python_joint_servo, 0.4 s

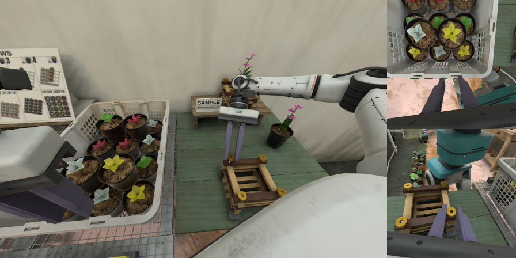R joints 98 65 -111 92 -42 98 -116, 319 -274 931, -58 50 -64, 65 76 0, 24. L joints 114 38 -82 125 119 -97 -104, 300 119 1049, 0 0 -100, -24 -97 0, 35. Torso joints 329. Base. Camera 144 -38 1303, 65 -33 -68, -45 -89 0
right.servo_j([1.710, 1.128, -1.931, 1.606, -0.729, 1.713, -2.017])
right.gripper.move(0.024)
left.servo_j([1.993, 0.657, -1.431, 2.179, 2.074, -1.698, -1.810])
left.gripper.move(0.035)
torso.move(0.329)
base.move(0.000, 0.000, 0.000)

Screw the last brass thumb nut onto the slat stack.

right.servo_j([1.682, 1.126, -1.935, 1.604, -0.741, 1.691, -2.034])
right.gripper.move(0.000)
